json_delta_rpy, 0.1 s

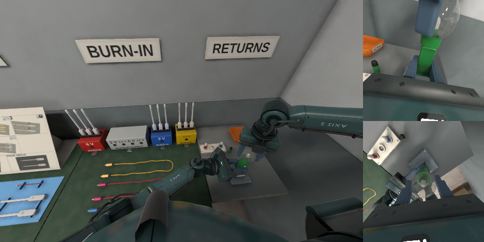R 347 -315 157, 0 0 -100, -49 -87 0, 55. L 347 -318 76, -5 -99 -15, -100 5 0, 27. Base. Camera 112 -13 592, 73 -12 -67, -16 -99 0

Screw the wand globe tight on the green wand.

{"right": {"rotation": {"roll": 0.2, "pitch": 0.0, "yaw": -11.1}, "grip": 0.47}, "left": {"grip": 0.19}}
